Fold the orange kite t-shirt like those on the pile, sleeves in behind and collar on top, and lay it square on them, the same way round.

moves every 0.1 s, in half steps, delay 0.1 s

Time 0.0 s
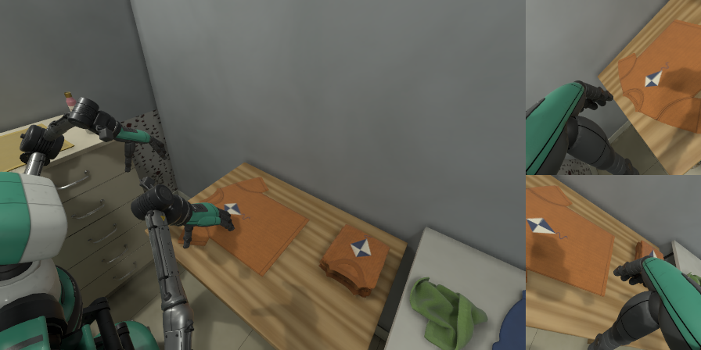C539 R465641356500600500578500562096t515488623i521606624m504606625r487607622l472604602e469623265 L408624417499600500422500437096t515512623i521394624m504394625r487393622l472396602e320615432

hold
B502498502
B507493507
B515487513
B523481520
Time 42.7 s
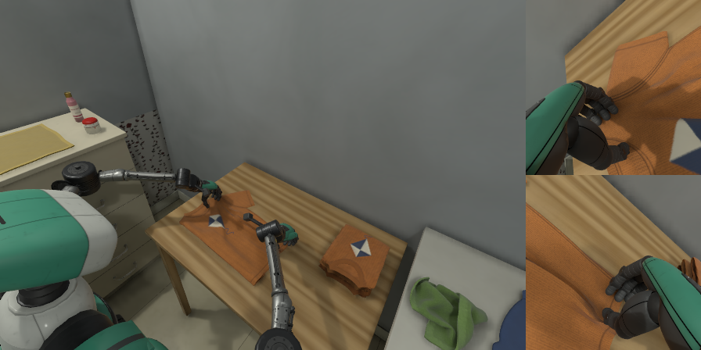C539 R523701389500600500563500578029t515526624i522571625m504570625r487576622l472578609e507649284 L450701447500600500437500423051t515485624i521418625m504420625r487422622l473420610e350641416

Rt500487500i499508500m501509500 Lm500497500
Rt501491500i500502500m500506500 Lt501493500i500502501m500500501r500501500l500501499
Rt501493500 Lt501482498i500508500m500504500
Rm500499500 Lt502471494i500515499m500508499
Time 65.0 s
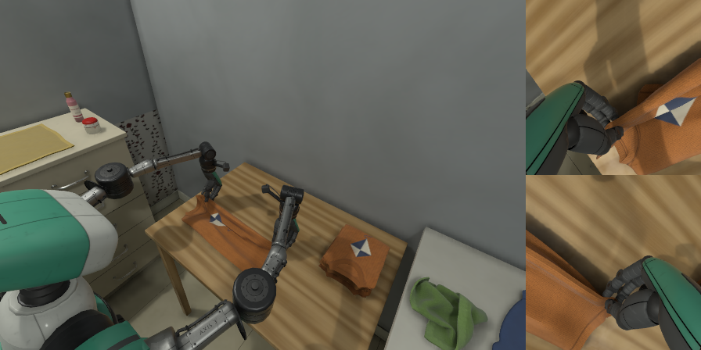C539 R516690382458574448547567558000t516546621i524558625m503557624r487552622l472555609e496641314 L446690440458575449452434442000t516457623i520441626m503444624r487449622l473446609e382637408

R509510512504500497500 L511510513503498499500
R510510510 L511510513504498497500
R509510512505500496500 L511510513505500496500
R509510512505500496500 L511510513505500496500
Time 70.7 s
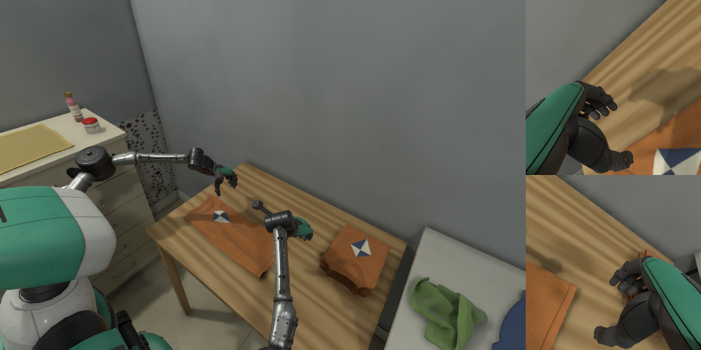C539 R532677370500600500575500566062t515508624i521585625m504585625r487586622l472588609e501638270 L473677440500600500425500434062t515492624i521415626m504415626r487414622l473412609e369629423

B506522426
B506523424
B506522426
B506521430
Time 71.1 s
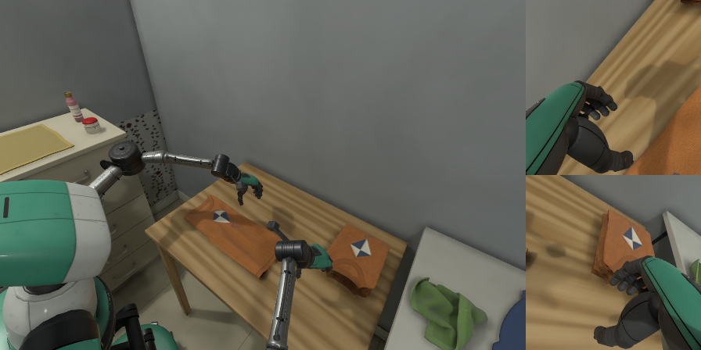C539 R541677343500600500588500548062t515508624i521585625m504585625r487586622l472588609e488638252 L498678424500600500412500452062t515492624i521415626m504415626r487414622l473412609e393629430

B505519437
B504516446
B503513457
B502509470
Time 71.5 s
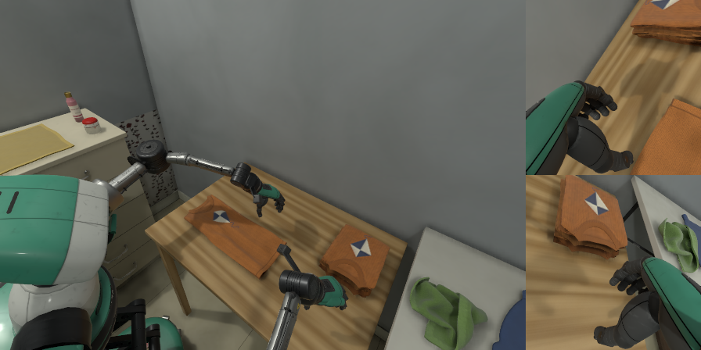C539 R543677323500600500594500535062t515508624i521585625m504585625r487586622l472588609e478638242 L513677409500600500406500466062t515492624i521415626m504415626r487414622l473412609e408629431

B501504484
hold
hold
hold
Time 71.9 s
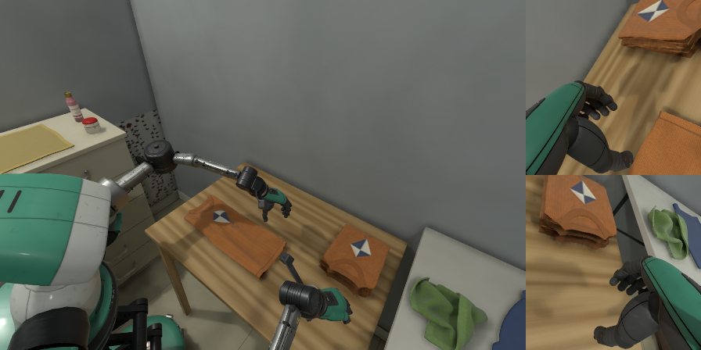C539 R543677317500600500595500531062t515508624i521585625m504585625r487586622l472588609e474638238 L517677405500600500405500469062t515492624i521415626m504415626r487414622l473412609e415629431

hold
R475498525503502499500 L492498507498508499500
R449496547505504498500t500501500 L483496511495518497500
R437496559505504498500 L478494515493522496500
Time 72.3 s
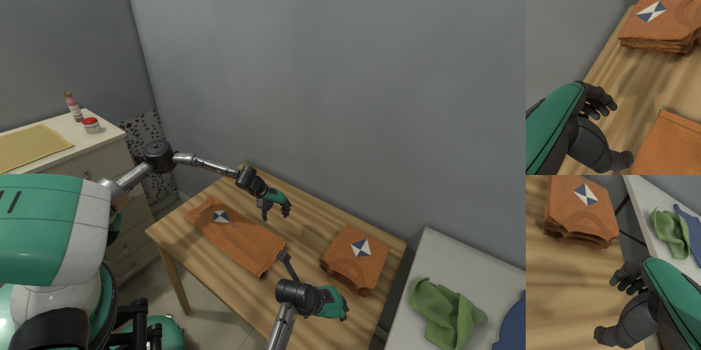C539 R540677321500600502595499530062t515508624i521585625m504585625r487586622l472588609e474638238 L516677405500600499404500473062t515492624i521415626m504415626r487414622l473412609e414629432

R437496559505504498500 L478494515493522496500
R441498557505504498500 L481496514495522497500
R442498555507504499500e508492523 L482498513495522497500t500499500r500501500l500501500
R443498553507504499500 L480498512493522496500
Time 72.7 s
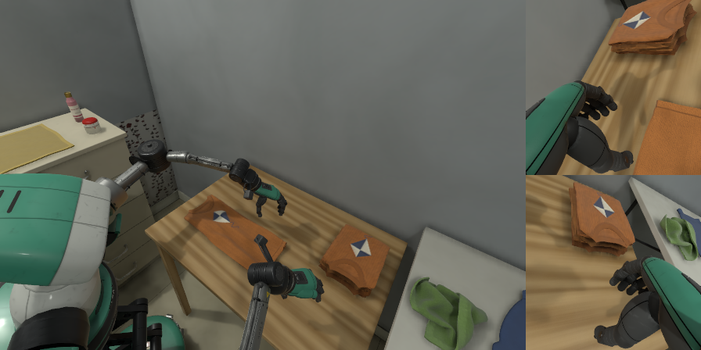C539 R527677333502600506596497527061t515509624i521585625m504585625r487586622l472588609e475639242 L512677408502600495401501490062t515492624i521415626m504415626r487414622l473412609e407632437

R443496553505502498500 L480496512493522496500
R447498551505504498500 L482498513495522497500
R450500550505504498500 L482498513494522499500
R448500549507504499500 L483498511492522498500
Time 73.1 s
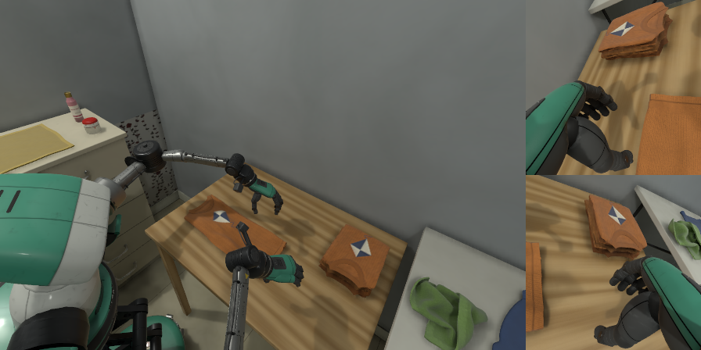C539 R515676345503599511597494524061t515509624i521585625m504585625r487586622l472588609e477638248 L508676411503599490400504506061t515491624i521415626m504415626r487415622l473413609e401634440

R449500547507504499500t501501500i500499500l500499500e507494536 L483498511493520496500
R451500546505504498500m500499500 L483498511495520497500i500501500
R454498545505504498500 L483498511495522497500
R455500544505502498500 L483500511495522497500
